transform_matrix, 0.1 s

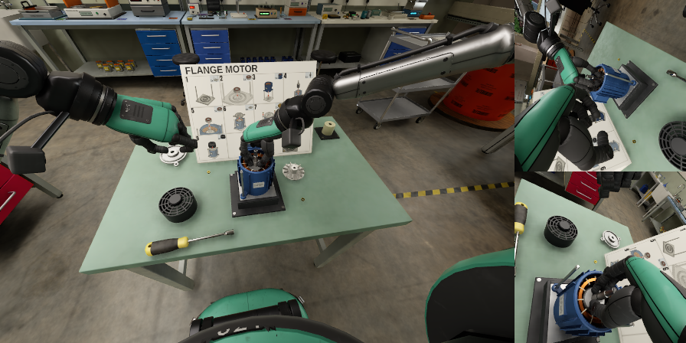R 447 -70 150, 0 1 -100, 51 86 1, 8, tips 17 36 123, 23 59 125, 6 59 124, -10 40 59, -21 40 54. L 438 112 220, 37 -4 -93, 9 100 0, 12, tips 17 -28 106, 18 -66 108, 7 -44 74, -10 -40 66, -21 -39 60. Base. Head -9 42. Camera 136 -14 484, 63 -12 -76, -16 -99 2
right matrix: -0.859 0.512 0.002 0.447 0.512 0.859 0.015 -0.070 0.005 0.014 -1.000 0.150; gripper: 0.008; thumb: 0.017 0.036 0.123; index: 0.023 0.059 0.125; middle: 0.006 0.059 0.124; ring: -0.010 0.040 0.059; little: -0.021 0.040 0.054
left matrix: -0.923 0.091 0.375 0.438 0.084 0.996 -0.035 0.112 -0.377 -0.001 -0.926 0.220; gripper: 0.012; thumb: 0.017 -0.028 0.106; index: 0.018 -0.066 0.108; middle: 0.007 -0.044 0.074; ring: -0.010 -0.040 0.066; little: -0.021 -0.039 0.060
base: 0.000 0.000 0.000
head: -0.164 0.741

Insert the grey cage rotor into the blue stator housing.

right matrix: -0.859 0.512 -0.006 0.447 0.512 0.859 0.011 -0.070 0.011 0.006 -1.000 0.141; gripper: 0.011; thumb: 0.016 0.035 0.123; index: 0.023 0.060 0.124; middle: 0.006 0.060 0.124; ring: -0.010 0.041 0.059
left matrix: -0.923 0.091 0.373 0.440 0.084 0.996 -0.036 0.112 -0.374 -0.002 -0.927 0.219; thumb: 0.017 -0.027 0.107; middle: 0.006 -0.044 0.074; little: -0.021 -0.039 0.059
